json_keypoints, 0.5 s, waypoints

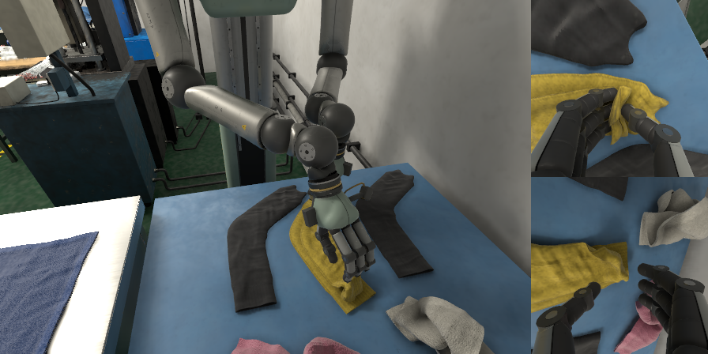R 619 77 913, 47 15 -87, 83 25 50, 50, tips 0 -35 145, 23 32 146, 0 33 147, -23 33 146. L 386 138 863, -1 1 -100, -69 72 1, 3, tips 0 11 145, 23 -11 146, 0 -10 147, -23 -8 146. Base. Camera 898 -130 1378, -77 15 -62, 21 98 -2
{"right": {"points": [562.4, 58.4, 1017.3, 590.5, 68.2, 896.0, 648.3, 85.6, 930.7], "thumb": [0.0, -34.5, 145.3], "index": [23.0, 32.3, 146.3], "middle": [0.0, 32.8, 146.6], "ring": [-23.0, 33.3, 146.4]}, "left": {"points": [386.2, 137.4, 982.9, 377.6, 146.3, 863.0, 393.4, 129.7, 862.9], "thumb": [0.0, 10.6, 145.3], "index": [23.0, -11.0, 146.0], "middle": [0.0, -9.9, 147.2], "ring": [-23.0, -7.5, 146.1]}, "base": [0.0, 0.0, 0.000]}

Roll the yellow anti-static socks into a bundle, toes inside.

{"right": {"points": [553.7, 44.1, 1032.7, 580.5, 52.9, 911.0, 639.2, 69.8, 945.2], "thumb": [0.0, -35.0, 145.0], "index": [23.0, 33.0, 146.2], "middle": [0.0, 33.0, 146.4], "ring": [-23.0, 33.4, 146.3]}, "left": {"points": [385.6, 139.2, 986.5, 376.7, 147.8, 866.6, 392.7, 130.6, 866.4], "thumb": [0.0, 13.6, 144.8], "index": [23.0, -15.0, 147.0], "middle": [0.0, -11.9, 147.2], "ring": [-23.0, -12.0, 147.0]}, "base": [0.1, -0.2, 0.000]}
